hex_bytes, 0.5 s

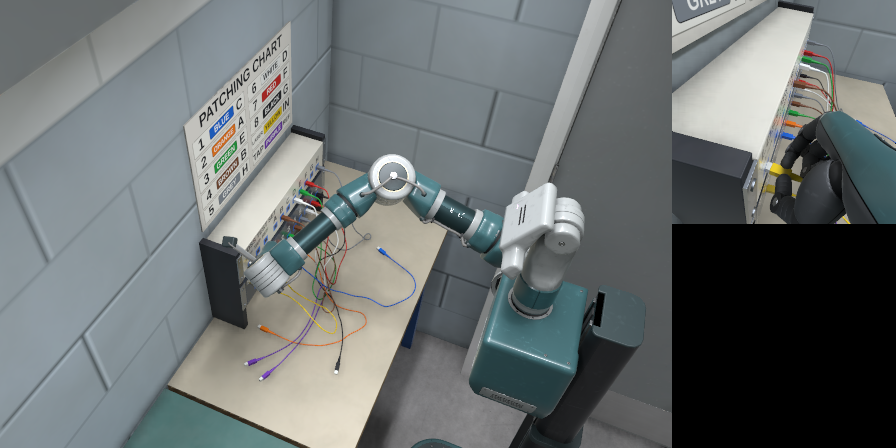R -147 1135 940, -41 87 26, 47 -5 88, 0, tips 17 36 106, 18 57 109, 6 45 63, -10 43 56, -22 42 51. Base. Camera 1345, 3 72 69, 100 -4 0

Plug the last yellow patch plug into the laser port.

82E7F680C7E7810810FFF8008008008008008008008008008008008008008008007FC8007FE
